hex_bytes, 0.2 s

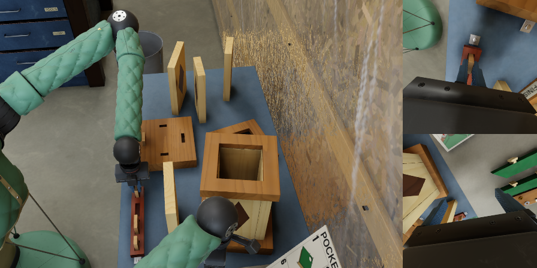R 21 914 418, 0 100 0, -12 0 -99, 110. L -251 1123 786, 0 100 0, 99 0 10, 11. Camera 1175, -1 73 68, 100 2 0

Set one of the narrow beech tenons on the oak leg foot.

8008008008008008000007FF8007C4800800800FFE
